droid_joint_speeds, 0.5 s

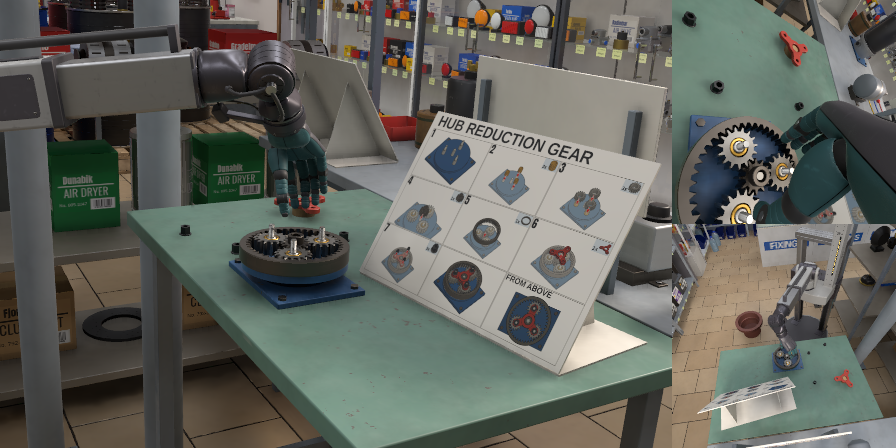R joints -12 98 168 26 -84 -80, 695 209 128, 15 -15 -98, 2 99 -15, 72, tips 15 5 123, 21 90 122, 4 92 123, -12 94 119, -28 95 102. Torso joints 606. Base. Camera 982 -986 480, -17 94 -30, 98 19 5

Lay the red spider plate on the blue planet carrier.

[0.00, 0.00, 0.000, 0.00, 0.00, 0.00, 0.18, 0.000, -0.009, -0.001, 0.001, 0.006, 0.000, 0.000, 0.005, 0.000, 0.000, 0.000, 0.000, 0.000, -0.008, 0.004, 0.000, 0.000, 0.000, 0.000]
